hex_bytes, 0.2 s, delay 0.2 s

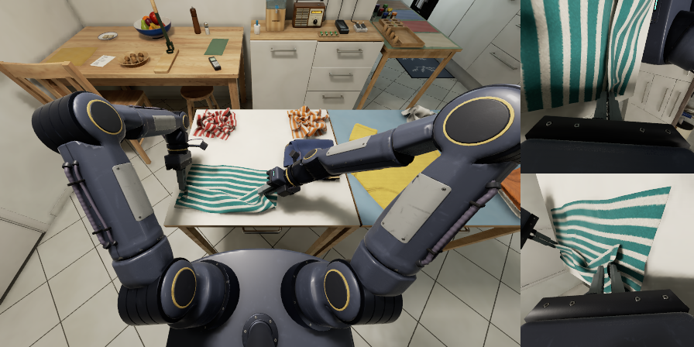R 10 588 316, -68 73 0, 73 68 0, 11. L -280 594 344, 0 76 -65, 0 -65 -76, 2. Base. Head 0 56. Camera 1441, 0 83 56, 100 0 0

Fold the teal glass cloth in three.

80182A7FF7D57FE802FFF800800800800800800FEE800800800800800
